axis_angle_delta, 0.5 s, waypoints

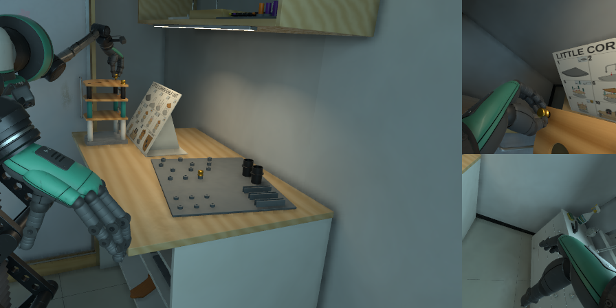R 401 -548 1036, 0 0 -100, 100 0 0, 96, tips 15 -12 123, 21 106 124, 4 106 125, -13 107 122, -28 104 102. L 184 874 1101, -6 5 -100, -40 -91 -3, 13, tips 15 -31 125, 24 -59 126, 6 -58 126, -10 -43 56, -22 -42 51. Base. Camera 540 -1001 1303, 11 95 -29, 99 -9 8

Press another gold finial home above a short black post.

right position: -0.1 0.0 0.0
left position: 0.0 0.0 -0.4; rotation: -0.50 -0.85 0.17 0.1; gripper: 0.0; thumb: 0.0 -1.3 -0.4; index: -0.1 0.5 -0.2; middle: 0.0 0.7 -0.3; ring: 0.0 0.1 0.0; little: 0.0 0.0 0.0
base: 0.0 0.0 0.0
